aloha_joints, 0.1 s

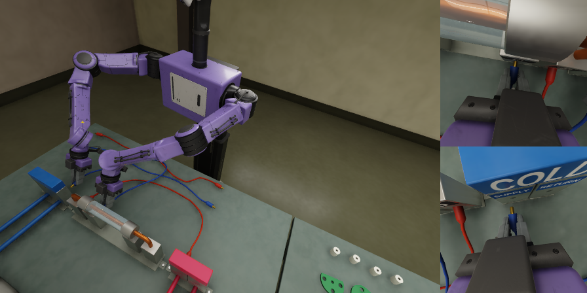R joints 98 45 50 94 55 43 -133, 598 -250 70, 44 5 -89, 11 -99 0, 17. L joints 88 -4 59 63 55 67 -111, 599 -50 71, 44 5 -90, 12 -99 0, 17. Torso joints 820. Base. Camera 749 499 876, -64 -31 -70, -53 84 12
[1.536, -0.078, 1.032, 1.108, 0.952, 1.163, -1.930, 0.18, 1.710, 0.785, 0.865, 1.635, 0.967, 0.753, -2.314, 0.18, 0.820, 0.000, 0.000, 0.000]

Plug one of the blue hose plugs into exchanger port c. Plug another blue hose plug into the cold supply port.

[1.507, -0.107, 1.038, 0.993, 0.981, 1.143, -2.006, 0.00, 1.707, 0.780, 0.866, 1.626, 0.976, 0.750, -2.322, 0.00, 0.820, 0.000, 0.000, 0.000]
